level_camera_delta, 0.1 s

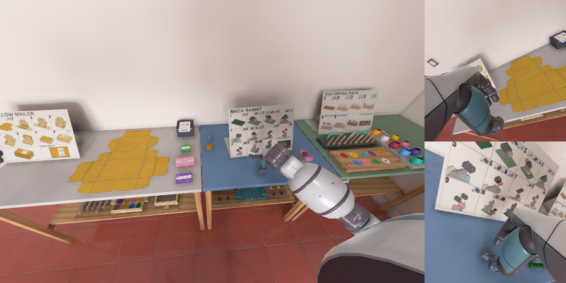R 280 661 490, 0 100 0, 36 0 93, 15, tips 21 33 154, 23 83 155, 9 54 92. L -613 317 235, 0 100 1, 32 1 -95, 36, tips 21 -30 154, 30 -86 154, 5 -87 154. Base. Camera 711, 0 69 73, 100 0 0

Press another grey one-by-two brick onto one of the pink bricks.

R500507500500503500500t500501500i499500500m500500500 L500500500t500500500i500499500 B500500500
